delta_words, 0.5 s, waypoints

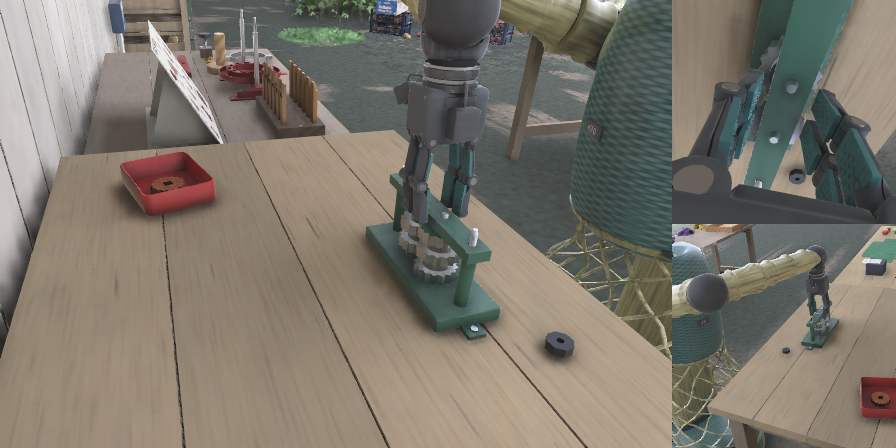R 141 304 591, 2 100 -6, 95 0 32, 44. Base. Camera 418, 2 50 86, 100 -4 0

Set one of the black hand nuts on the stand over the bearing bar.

R right 10 up 33 near 12 tipaway 3 ccw 7 tipleft 1 open 5 B500500500
